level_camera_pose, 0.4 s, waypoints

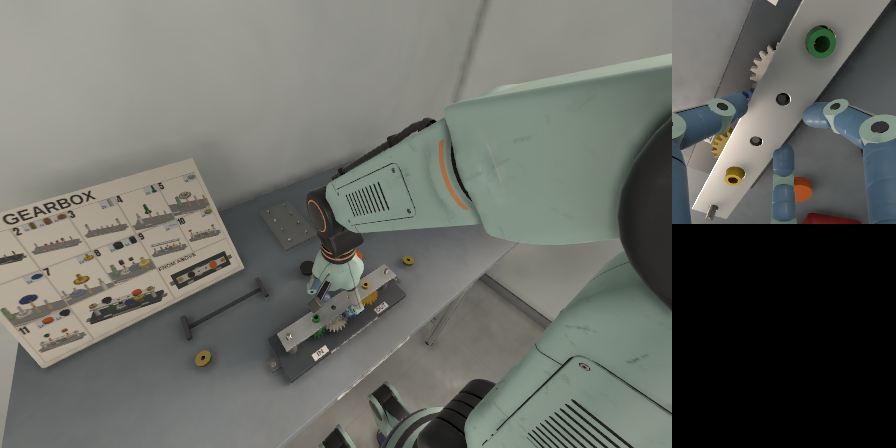R 5 493 288, 0 100 0, -59 0 81, 43, tips 0 -38 146, 21 13 146, -23 13 146. Base. Camera 569, 0 69 72, 100 0 0
R501623322500600500441500581043t500500500i500500500m500500500 B500500500

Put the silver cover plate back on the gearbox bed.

R501625322500600500441500581028t500504499i500497499m500498500
